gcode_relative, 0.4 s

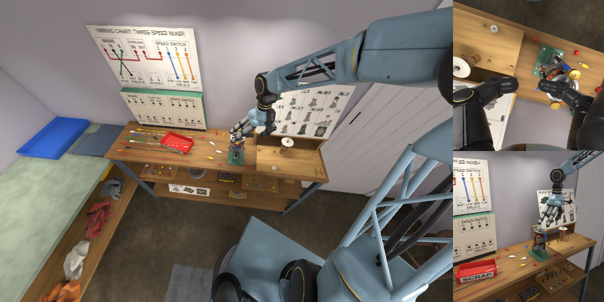R 524 379 232, -1 0 -100, -62 78 1, 31, tips 0 -28 158, 30 124 157, 0 26 160, -30 125 157. Camera 14 242 805, 50 31 -81, 53 -85 0

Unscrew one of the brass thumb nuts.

G91 G1 X-23.5 Y31.6 Z1.3 A-0.2 B0.1 C-26.4 S30.5
